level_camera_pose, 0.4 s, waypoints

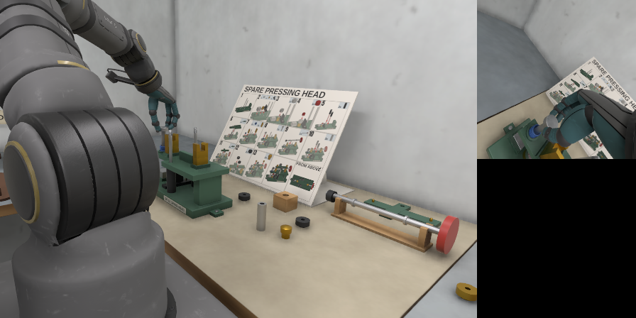R -191 136 825, -1 100 5, 57 -3 82, 20, tips 14 23 104, 18 56 106, 4 55 104. Base. Camera 1117, 1 25 97, 100 -3 0
R452534456499600505557497582020t500500500i500500500m500500500 B500500500

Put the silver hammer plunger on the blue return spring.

R452535456499600505557497582005t501509497i500493498m500497499
